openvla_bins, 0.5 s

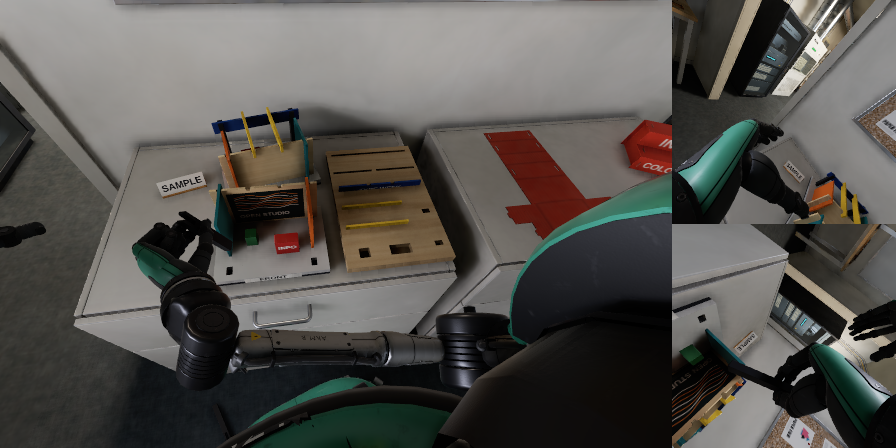R -216 6 460, 5 -71 71, -98 12 18, 7, tips 15 34 124, 24 56 125, 6 56 125, -10 43 56, -22 42 51. L -395 -6 344, 33 -53 78, 94 23 -24, 96, tips 15 12 123, 21 -106 124, 4 -106 125, -13 -107 122, -28 -104 102. Base. Head -26 50. Camera 1318, 4 -58 -81

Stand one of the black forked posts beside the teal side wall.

116 163 176 130 115 98 0 128 128 128 128 128 128 128 128 128 128 128 128 128 128 128 128 128 128 128 128 128 255 128 128 128 128 128 128 128 128 128 128 128 128 128 128 128 128 128 128 128 128
